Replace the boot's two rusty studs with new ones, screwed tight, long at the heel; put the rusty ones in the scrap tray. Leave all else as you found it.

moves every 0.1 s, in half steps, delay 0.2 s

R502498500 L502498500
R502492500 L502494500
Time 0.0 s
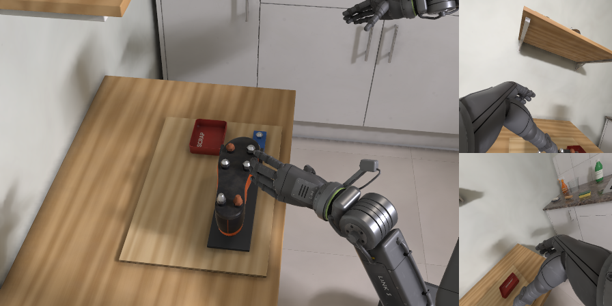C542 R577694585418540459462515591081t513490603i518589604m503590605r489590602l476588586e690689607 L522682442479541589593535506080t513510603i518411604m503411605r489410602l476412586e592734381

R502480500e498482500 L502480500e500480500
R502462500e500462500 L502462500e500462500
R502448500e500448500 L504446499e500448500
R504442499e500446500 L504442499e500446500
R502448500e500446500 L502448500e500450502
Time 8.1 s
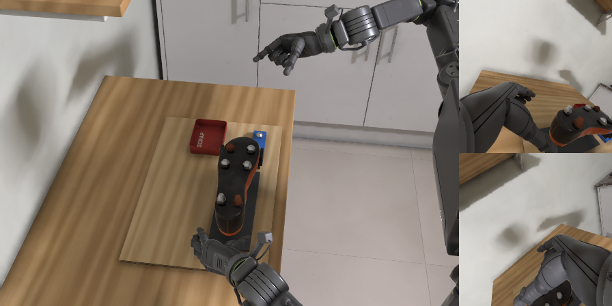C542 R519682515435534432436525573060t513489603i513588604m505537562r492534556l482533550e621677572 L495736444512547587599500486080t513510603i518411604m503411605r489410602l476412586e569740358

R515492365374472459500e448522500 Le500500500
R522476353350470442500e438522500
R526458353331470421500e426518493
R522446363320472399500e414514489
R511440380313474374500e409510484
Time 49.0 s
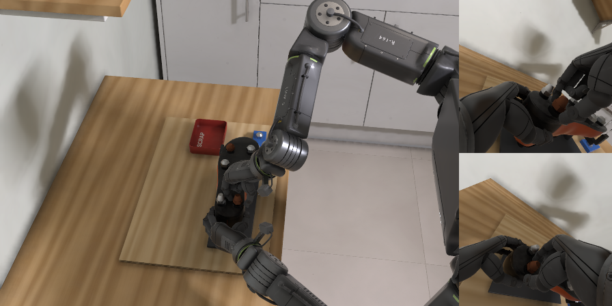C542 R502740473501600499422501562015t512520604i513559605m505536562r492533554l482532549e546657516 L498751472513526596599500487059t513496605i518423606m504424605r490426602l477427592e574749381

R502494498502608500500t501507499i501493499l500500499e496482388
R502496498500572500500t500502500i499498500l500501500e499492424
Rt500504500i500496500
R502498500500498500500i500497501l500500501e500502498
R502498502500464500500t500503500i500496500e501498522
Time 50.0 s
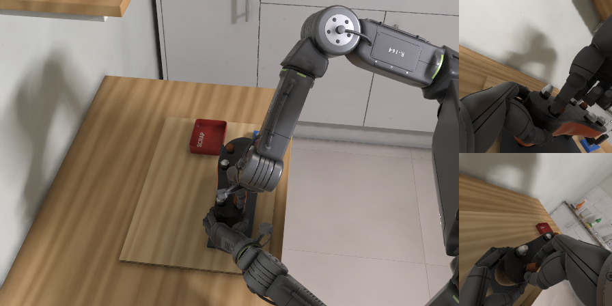C542 R502740473501600501449500586007t514525604i513552605m505537561r492534555l482533549e547649504 L498751472513526596599500487059t513496605i518423606m504424605r490426602l477427592e574749381

R504498500498360500500m500500497r500500498e536558658
R504498500498360502500t500517494r500500498l500500498e544560642
R504498502498360502500i503482493m500500497r500500498l500500498e551552624
R504498502498372502500e544538590
R504498502498388502500m500500498r500500498l500501498
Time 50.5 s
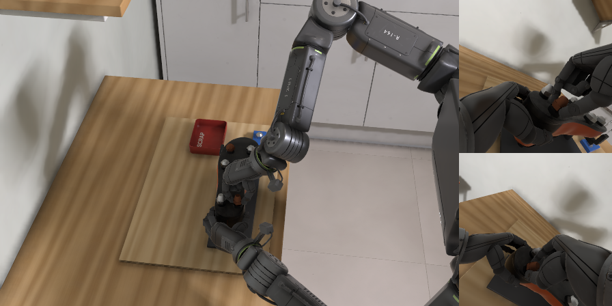C542 R502740473501600501400501501005t513527604i513552605m505537557r492534551l482533547e554658535 L498751472513526596599500487059t513496605i518423606m504424605r490426602l477427592e574749381

R502498500498404502500m500500498r500500498
R500498500498412502500e508502510
R498496498498416502500e505550524
R498498500498418500500t503516495m500501499r499501499l500501499e505600536
R500498500498412500500
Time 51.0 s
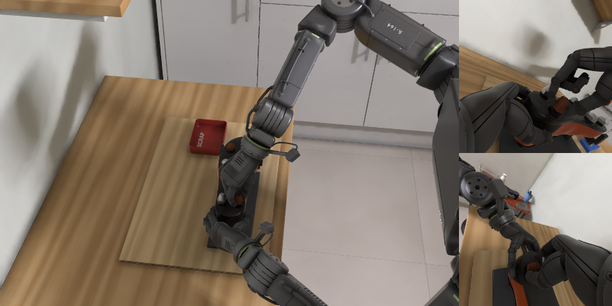C542 R502740473500600501429501429005t512527604i514552605m505537554r492534549l482534544e559661542 L498751472513526596599500487059t513496605i518423606m504424605r490426602l477427592e574750381

R502498502498396500500
R504498500498382500500
R504498498498386500500t501517494r500501499
R504498498498406500500t501513496i502487496e460530444
R504498498498442502500t500505499i500496499
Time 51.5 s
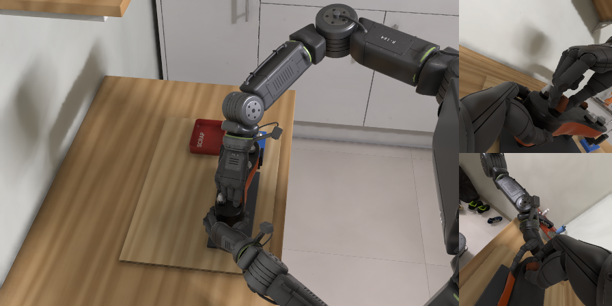C542 R502739473500600501495501400006t513527604i514552605m505538553r491535548l482535543e555681541 L498751473513526596599500487059t513496605i518423606m504424605r490426602l477427592e574749381

Rt501500500i500501500r500499501
Rt501499500i500501500
R502498500t500499500i500502500
Rt500498500i500502500
Rt500496500i500503500
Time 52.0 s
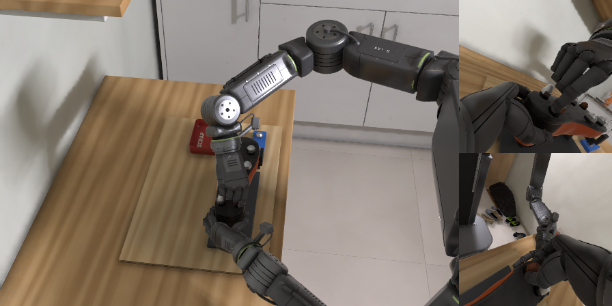C542 R502739473499600499529500404009t513524604i514555605m505538553r491534548l482535543e552682537 L498751472513526596599500487059t513496605i518423606m504424605r490426602l477427592e574750381

hold
Rt500497500m500499504r500500502l500499503
Ri499501500m500498506r500499505
Ri499501500m500499506 Lt503469495i499517500m499509500r500504499
Ri499501500m500500505l501498503
Rm500500502r500501503l501499503
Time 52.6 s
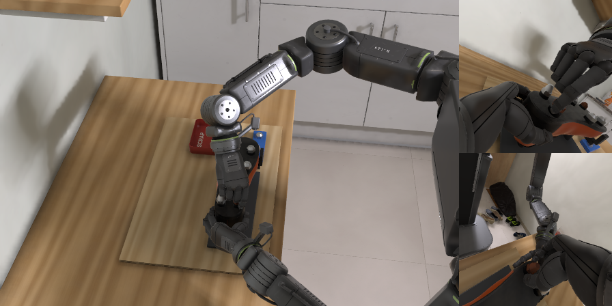C542 R502739473499600500529500404014t513520604i513558605m505536557r492534551l482534546e552682537 L498751472513526596599500487059t513496605i518423606m504424605r490426602l477427592e574750381

Rm500500502r500500502
Rm500500502
Rr500500501l500500501 Lt501469495r501505500
R502498500500504500500
R502500500500522498500
R502500500502548498500e515482525
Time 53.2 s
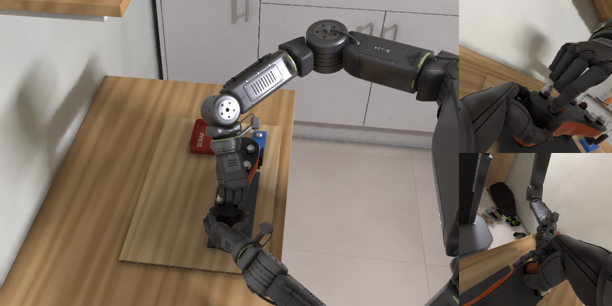C542 R502739473499600500528500404015t513520604i513558605m506536562r492534555l482533549e552682537 L498751472513526596599500487059t514496605i517423606m502424606r489426602l477427592e574750381

R502500500502582498500
R502498500502608500500
R502498500500614502500e531430533
R504496498498606502500 Lt500469495i501517500m501509499
R504496498496596502500e506418490
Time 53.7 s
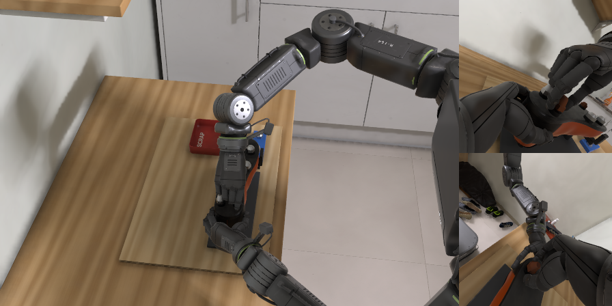C542 R502740473500600502470502405015t513520604i513558605m506536562r492534555l482533550e558674544 L498751472513526596599500487059t514496605i517423606m502424606r490426602l477427592e574750380

R506498496498592500500e502456492
R504498498498592500500e500498500
R502498498498598500500
R498496500498612502500
R496496498500626504500e462520454
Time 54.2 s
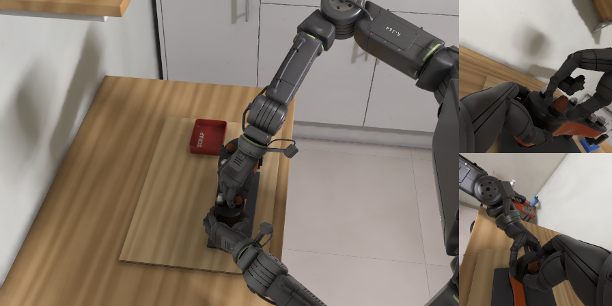C542 R503740473502600501419502441015t513520604i513558605m506536562r492534555l482533550e559666544 L498751472513526596599500487059t513496605i518423606m503424606r490426602l477427592e574749381

R498496498500634504500e449496424
R498496496502638502500e442458392
R500496498502638502500e446430362
R500498500504638500500i500501500e456418342
R502496500504638500500e471426335
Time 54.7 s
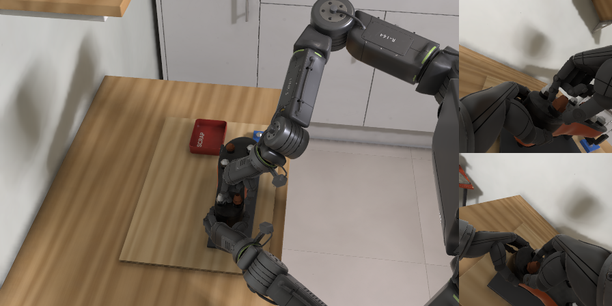C542 R502740473501600498405501530014t513520604i513558605m506536562r492534555l482533550e549663528 L498751472513526596599500487059t513496605i518423606m503424606r490426602l477427592e574749381

R502496500504634500500t500501500i500499500e484442341
R502494500502614500500t500506499i500494499m500500499r500500499e491470376
R500494498502588500500t500503500i500497500m499500500r500499500e496490412
R500494498500550500500t500504500i500496500r500500501
R502498500500518500500t500503500i500497500m500500501r500500501
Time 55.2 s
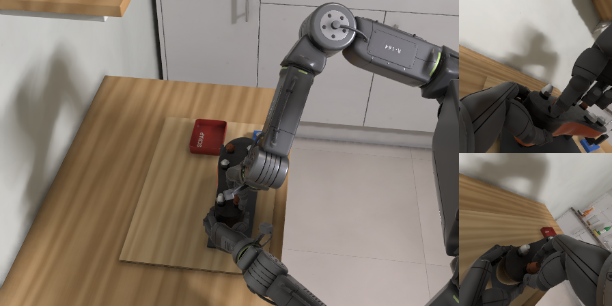C542 R502740473500600500469500595011t513523604i513556605m506536562r492534555l482533550e545652499 L498751472513526596599500487059t513496605i518423606m503424606r490426602l477427592e574749381

R504498502500480500500t500502500i500498500
R504500502500448500500t500509497i501491497m500500499r500500498l500500499
R502498502500412500500t501516495i502484495m500500497l501500498
R504500502500386500500t501518493i503482493r500500497e513490583
R504498500500370500500t501518494m500500497l501501498e515518627
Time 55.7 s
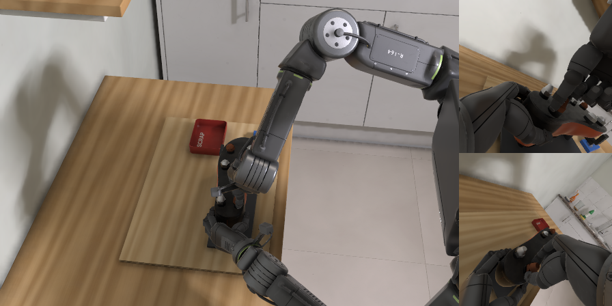C542 R502739473500600500466500594006t513526604i513553605m505536562r492534555l482533549e547649500 L498751472513526596599500487059t513496605i518423606m503424606r490426602l477427592e574749381

R504498500498366500500m500500497r500500498l501500498e520538647
R502498500498364500500r500500498l500500498e530558653
R502498502498364502500m500500497r500500498l500500498e540560642
R502498502498362502500e547554624
R504498502498366502500m500500497r500500498l500500498e546544598
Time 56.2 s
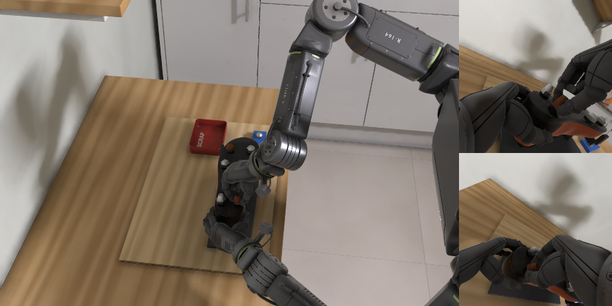C542 R502739473501600500404501526005t513526604i513552605m505536557r492533552l483533546e552656528 L498751472513526596599500487059t513496605i518423606m503424606r490426602l477427592e574749380

R502498502498382502500
R502498502498400502500
R500498500498412502500m500501499r500501498l500501499e508496508
R498498500498414502500e505544522
R496498500498414502500
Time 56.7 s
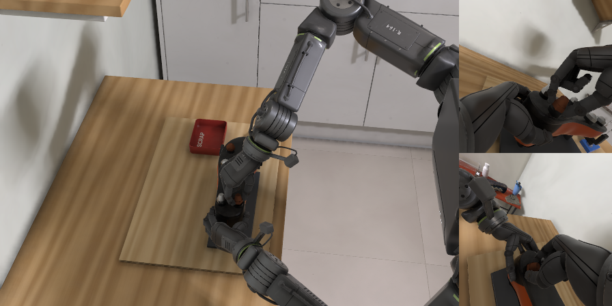C542 R502739473501600501419502441005t513527604i513552605m505536554r492533550l482533544e558659540 L498751473513526596599500487059t513496605i518423606m503424606r490426602l477427592e574749381

R498498500498410500500
R500498502498396500500
R502498500496382498500m500501499r500501499l500501499
R502498498496386498500e460564450
R502498498496406498500t499515495i502485495
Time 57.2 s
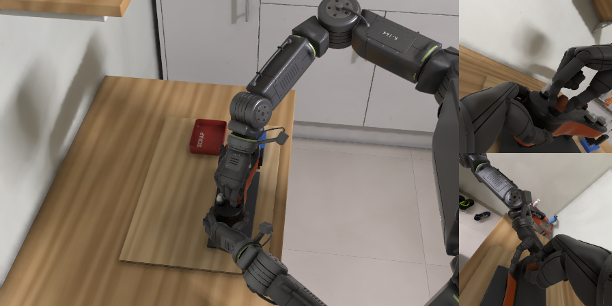C542 R502739473500600502475502403005t514527604i513552605m505537553r492534548l482534543e557677543 L498751472513526596599500487059t513495605i518423606m503424606r490426602l477427592e573749381

R502498498498440500500t499506498i501494498
Rt500499500i500501500m500499501r500499501l500499501
R504498498500508500500t500499500i500501500
R502498500500538500500t500498500i500502500
R502498500500572500500t499498500i500502500e528474539
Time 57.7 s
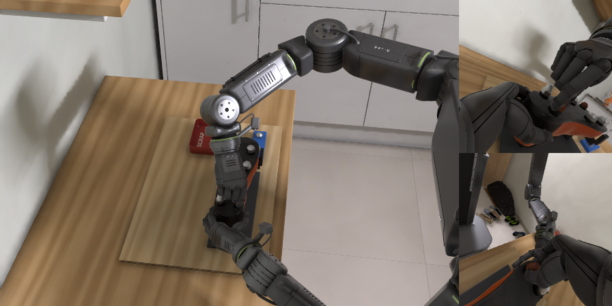C542 R502739473500600500527500404008t515525604i513553605m505538553r492535548l482534543e552682536 L498751472513526596599500487059t513495605i518423606m503424606r490426602l477427592e573750381

R502500500500600500500t500497500i500503500
R504498500500612500500
R504498500500610500500t499497500i500502500m500499504r500500502l500500501e521416515 Lt500469495i499517500m501510499r500505500
R504496498498602500500i500502500m500499506r500501504l501499504
R504498498498594500500t498498500m500499506r500500504e503434486
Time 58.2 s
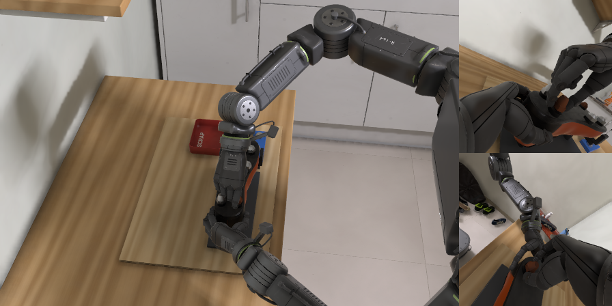C542 R501740473500600501467501406012t515522604i513557605m505537554r492534548l482534543e558671544 L498751472513526596599500487059t513495605i518423606m503424606r490426602l477427592e574749380

R506498496498590500500m500500505e500486496
R502498498498594502500m500501503r499500502
R500496500500608504500m500500502l500500501
R496496500500620504500m500500501r500500502l500500501
R498496498500628504500l500500501e454510438
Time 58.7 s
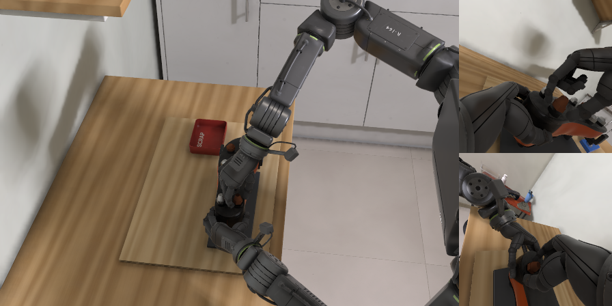C542 R502740473502600501413502450015t513520604i513559605m506536561r492534553l482533547e558666543 L498751472513526596599500487059t513495605i517423606m504424606r489426602l477427592e574749381

R498496496500622502500t500502500i500498500r500499502l500500502e449480414
R502496496500602502500t500505499i500497499r500500501e456458408
R502498500502574502500t501510498i501493498m500500498r500500498l500500499e469454421
R502498502502542502500t501515496i502487496m500500497l501500498e482464443
R500498502502508500500t501516495i502485496
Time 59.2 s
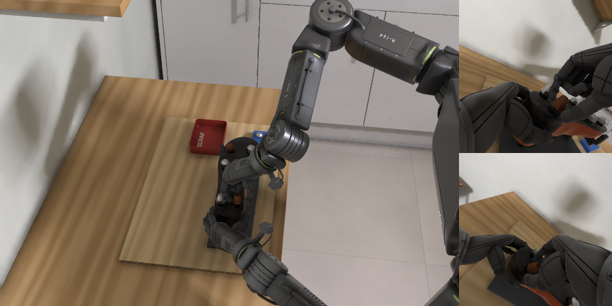C542 R502739473500600499405501532011t513523604i513556604m506536562r492534555l482533550e550662528 L498751472513526596599500487059t513495605i517423606m504424606r489426602l477427592e574749381

R500498502500472500500m500500497r500500498l501501498
R502498502500446498500t502516495i502487496m500500497r500500498e519490533
R502498502500430500500i502486495r500500498l500500498
R502498500500434500500m500500497r500500498l500500498
R502498500500456500500r500500498
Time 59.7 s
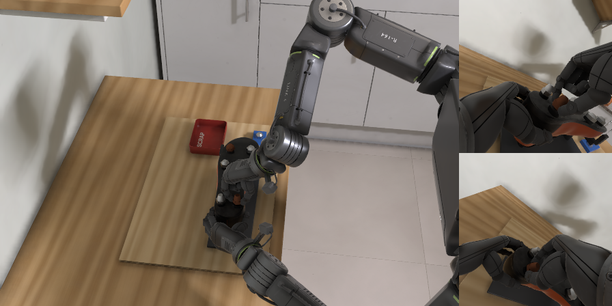C542 R502739473500600500403500525005t513526604i514552604m506536557r492534552l483534546e552659530 L498751472513526596599500487059t513495605i517423606m504424606r489426602l477427592e574749381

R502498500500478500500
Rm500501498r500500498l500501498
hold
hold
Rt500517494m500501499r500501499l500501499
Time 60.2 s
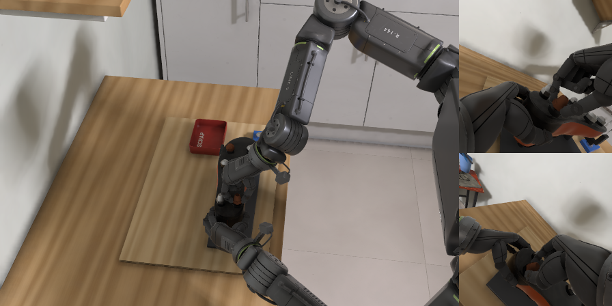C542 R502739473500600500400500499006t514526604i514552604m506537553r492534548l482534543e554659534 L498751472513526596599500487059t513495605i517423606m504424606r489426602l477427592e574749381

hold
R502498500500482502500
R502500500500458502500e515514531
R502500500500422500500r499501499e524520545
R504500502500394498500e526514543
R504500502500388500500
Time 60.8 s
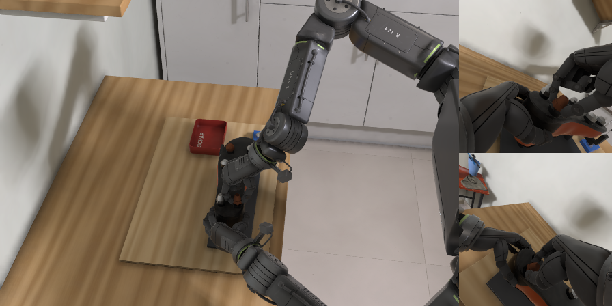C542 R502739473500600500401500485006t514527604i514552604m506538553r492535548l482535543e556660538 L498751472513526596599500487059t513495605i517423606m504424606r489426602l477427592e574749381

R500498500498398502500e511510518
R496498500498408504500e507552526
R496498500498404502500e503606532
R500498502498390500500
R502498500496376498500
